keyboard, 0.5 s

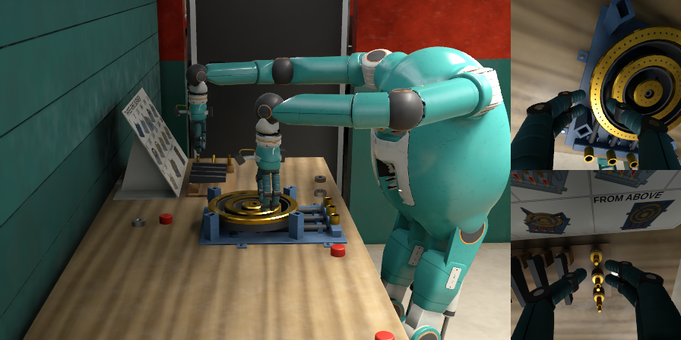R -185 532 2100, 0 100 0, -1 0 100, 25, tips 0 -22 145, 12 21 147, -12 21 147. L 23 526 1530, -4 100 7, -27 -8 96, 29, tips 0 24 146, 12 -23 147, -12 -23 146. Base. Camera 628, 0 28 96, 100 0 0

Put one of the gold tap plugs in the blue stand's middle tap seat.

R> a3 f22 s1 x9 thumb 0 4 0 index 0 -5 0 middle 0 -5 0
